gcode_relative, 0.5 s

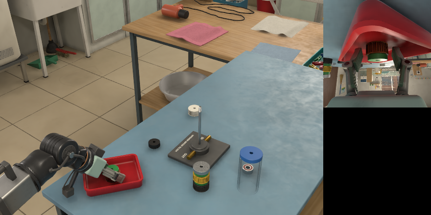R 770 27 25, 64 -3 -77, 5 100 0, 62. Base. Camera 219 -646 788, 64 55 -54, 63 -77 -4

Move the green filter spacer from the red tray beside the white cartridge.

G91 G1 X-0.2 Y0.7 Z14.6
